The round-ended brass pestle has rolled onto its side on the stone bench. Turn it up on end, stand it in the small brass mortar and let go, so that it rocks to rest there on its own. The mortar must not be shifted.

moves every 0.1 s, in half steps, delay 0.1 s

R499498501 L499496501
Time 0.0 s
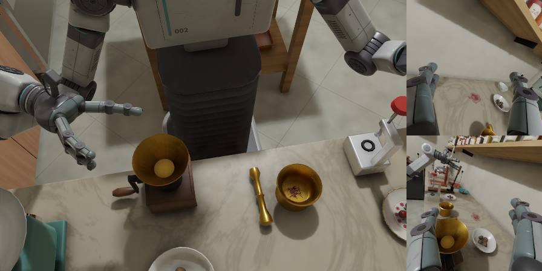C562 R454626320591507460466461415126t500425646i512574647m488574647e393697399 L603618303469507405412459526126t500575645i512426647m488426647e611686417

R499492504 L499492504e509490505
R499482504e486480506 L499480504e522470521
R499468504e479462511 L499466507e531448532
R497456506497500500500e478446512 L499452507497500500500e531432534
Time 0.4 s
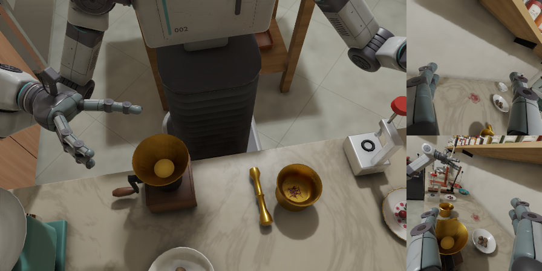C562 R454623320591507460465461415126t500425646i512574647m488574647e390693400 L603614304469507405412459526126t500575645i512426647m488426647e615681420

R499446507e479442508 L499446504e529426530
R500440503e479438502 L499440501e529422522
R500450500e486444503 L500450500e519430518
R499456499e490448507 L499458501e512440517
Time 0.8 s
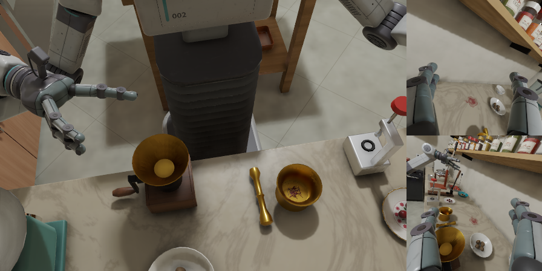C562 R454612321591507460466460415126t500425646i512574647m488574647e386681401 L603603304469506405412460526126t500575645i512426647m488426647e621665426

R499458501e493450507 L499458501e509442514
R499454501e492448506 L499454501e510440512
R499456501e492448506 L500454503e510440512
R499460501e495452509 L500458503e507444512
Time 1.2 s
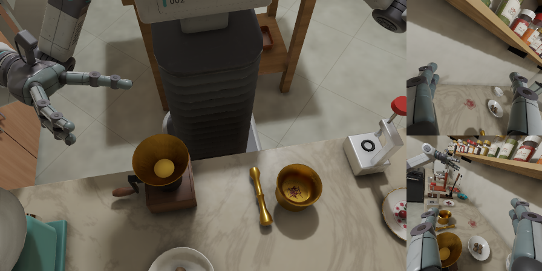C562 R454603321591507460466460415126t500425646i512574647m488574647e384670403 L603594304469506405412459526126t500575645i512426647m488426647e623653429

R499456501e495450506 L499456501e509440511
R499456501e495450506 L499458501e509440511
R499456501e492450506 L499456501e509440511
R499458501e492450506 L499458501e510442510
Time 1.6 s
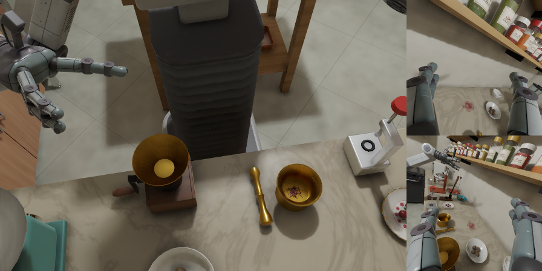C562 R454594321591507460466460415126t500425646i512574647m488574647e383660404 L603586304469506405412459526126t500575645i512426647m488426647e625641432

R499458501e492450506 L499458501501500499500e510442510
R499462501e492450509 L499462501e510440512
R499470501503500500500e495454514 L499468501e508444515
R499480501e495466511 L499480501e509456517
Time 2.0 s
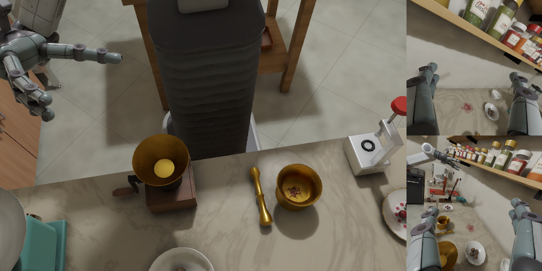C562 R454587321591507460466461415126t500425646i512574647m488574647e381650406 L603578304469507405412460526126t500575645i512426647m488426647e627629435

Re496484507 Le507476510
L499500501
hold
hold
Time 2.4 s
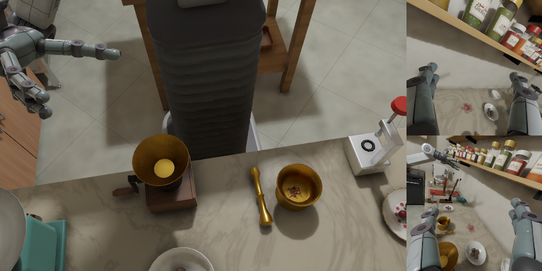C562 R454586320591507460465461414126t500425646i512574647m488574647e381648407 L603578303469507405412460526126t500575645i512426647m488426647e628626436

hold
R506496497499502501500t500504500i500496500m500496500 L499494504
R515498487500506503500t500510500i500490500m500490500
R534498472504512507500t500512500i500488500m500488500
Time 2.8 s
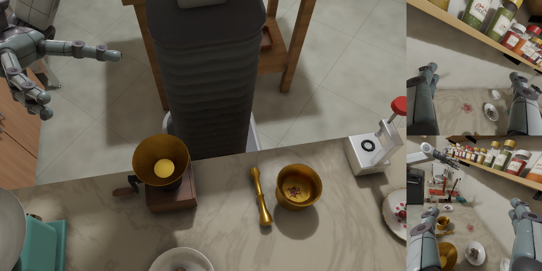C562 R456586319591508458464461415123t500429646i512569647m488569647e381648406 L603578303469507405412460526126t500575645i512426647m488426647e628626436

R552498459506518511500t500510500i500489500m500489500
R573498451507522512500t500508499i500490499m500490499
R589504452507524512500t500506500i500489500m500489500e500462424
R598516460507524512500t500506500i500489500m500489500e519474424
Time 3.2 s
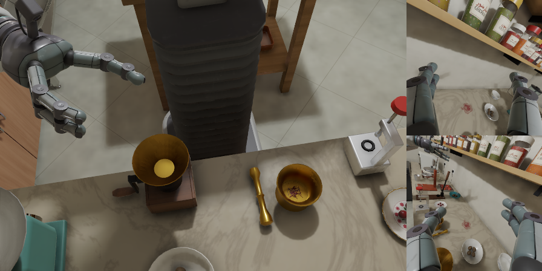C562 R470588309583518447456462419097t500441646i512555647m488555647e378641394 L603578303469507405412460526126t500575645i512426647m488426647e628626436

R598532471509524511500t500506500i500488500m500488500e537488434
R594548484509524511500t500507500i500489500m500489500e548502449
R588560497509522511500t500508500i500488500m500488500e557514463
R580570509510522510500t500508500i500488500m500488500e562526478
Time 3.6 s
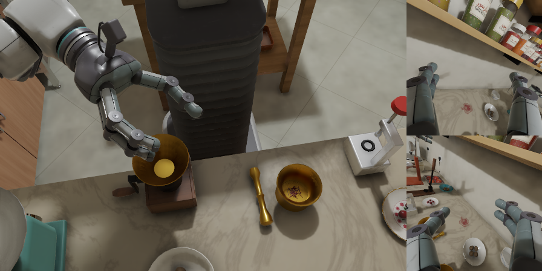C562 R489598304571528436446463424077t500448646i512542647m488542647e387641383 L603578303469507405412460526126t500575645i512426647m488426647e628626436

R576576516512524511500t500509500i500488500m500488500e568532489
R567582527512524511500t500509500i500488500m500488500e568536501
R558580535513524509500t500509500i500489500m500489500e563536512
R541568535512520508500t500510500i500495500m500495500e549532515
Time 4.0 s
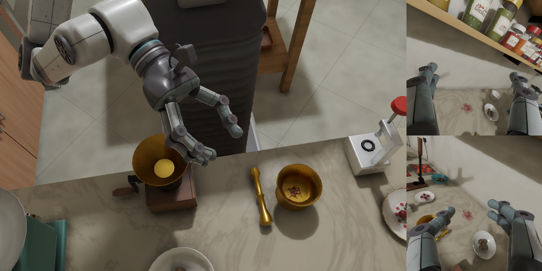C562 R503615308557539428437465431053t500459646i512529647m488529647e400648383 L603578303469507405412460526126t500575645i512426647m488426647e628626436

R524546530509514505500t500512500i500495500m500495500e533522514
R515540528506512505500t500512500e511506500
R517536529506512505500t500503499i500496499m500496499e464450447
R517538529507512504500t500502500i500499500m500499500e432388398
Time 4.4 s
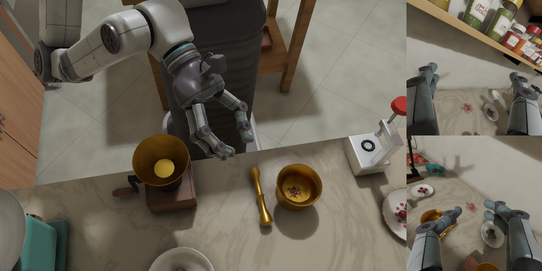C562 R509625314549544425432466436036t500471646i512524647m488524647e402647381 L603578304469507405412460526126t500575645i512426647m488426647e628626436

R508542527510514504500t500502500i500499500m500499500e435358385
R501548525510514504500t500511498i500494499m500494499e466370402
R501546528510514504500t500501500i500501500m500501500e497394424
R507558534514520505500t500502500i500501500m500501500e530414432
